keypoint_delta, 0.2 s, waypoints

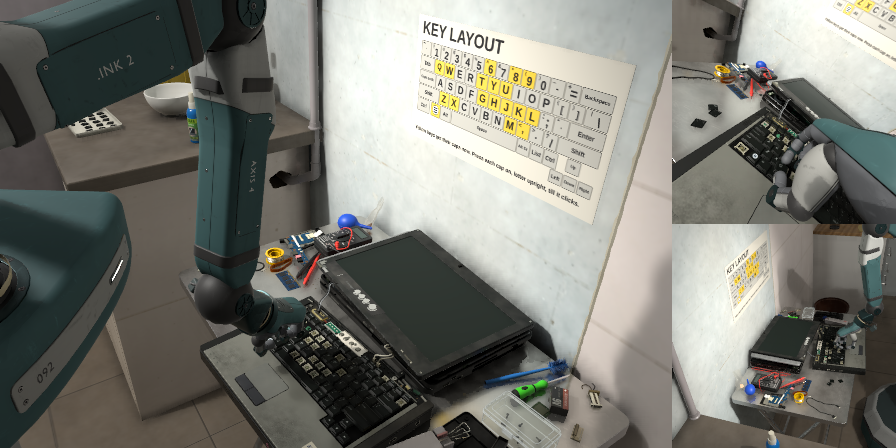R -96 644 686, -12 98 15, 75 -1 66, 6, tips 18 31 106, 18 60 108, 6 44 69. Base. Camera 695, 0 51 86, 100 0 0

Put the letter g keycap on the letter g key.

R544510496507500504502500495t500500499i500498499m500500500 B500500500
